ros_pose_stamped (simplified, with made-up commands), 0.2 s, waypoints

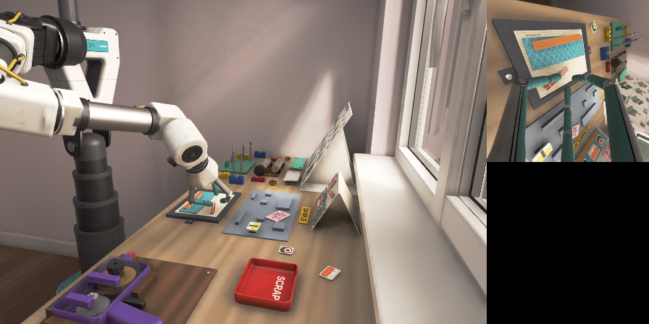R 463 -2 42, -11 70 -71, 61 61 50, 25, tips 0 -23 201, 14 8 200, -15 8 200. Base. Camera 871 -794 395, -36 89 -27, 93 38 -1
pose: {position: {x: 0.4632, y: -0.0015, z: 0.0420}, orientation: {x: -0.281, y: -0.880, z: -0.341, w: 0.173}}
gripper: {position: 0.0247}
thumb: {thumb_x: 0.0000, thumb_y: -0.0227, thumb_z: 0.2013}
index: {index_x: 0.0144, index_y: 0.0081, index_z: 0.1996}
middle: {middle_x: -0.0149, middle_y: 0.0081, middle_z: 0.1999}
base: {forward: 0.0000, left: 0.0000, turn_left: 0.000}

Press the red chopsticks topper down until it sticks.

pose: {position: {x: 0.4631, y: -0.0045, z: 0.0518}, orientation: {x: -0.282, y: -0.880, z: -0.341, w: 0.174}}
gripper: {position: 0.0227}
thumb: {thumb_x: 0.0000, thumb_y: -0.0189, thumb_z: 0.2007}
index: {index_x: 0.0142, index_y: 0.0088, index_z: 0.1992}
middle: {middle_x: -0.0153, middle_y: 0.0084, middle_z: 0.2000}
base: {forward: 0.0001, left: 0.0000, turn_left: 0.000}
